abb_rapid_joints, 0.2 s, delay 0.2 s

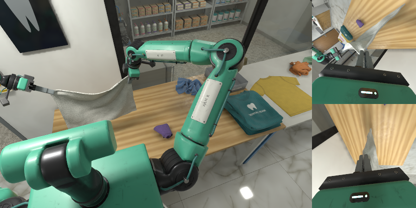R joints 144 39 -134 105 -52 59 -44, 590 -185 427, 24 24 -94, -97 3 -24, 3. L joints 78 49 -47 96 120 -86 -172, 583 189 467, -1 -77 -63, 70 45 -55, 5. Torso joints 674. Base. Camera -105 -128 990, 64 -19 -74, -30 -95 -2
T_ROB_R: MoveAbsJ [144.0,38.5,-133.6,104.7,-52.4,58.5,-44.0], vmax, fine, tool0;
T_ROB_R: g_MoveTo 3.3;
T_ROB_L: MoveAbsJ [78.1,48.8,-46.6,96.2,119.7,-86.2,-172.2], vmax, fine, tool0;
T_ROB_L: g_MoveTo 5.2;
Set_torso [674.2];
Set_base [0.0,0.0,0.0];

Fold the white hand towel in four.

T_ROB_R: MoveAbsJ [141.4,39.4,-131.6,104.5,-54.8,59.3,-43.0], vmax, fine, tool0;
T_ROB_R: g_MoveTo 3.6;
T_ROB_L: MoveAbsJ [77.2,49.0,-47.1,96.0,119.4,-85.5,-171.2], vmax, fine, tool0;
T_ROB_L: g_MoveTo 6.8;
Set_base [0.0,0.1,0.0];
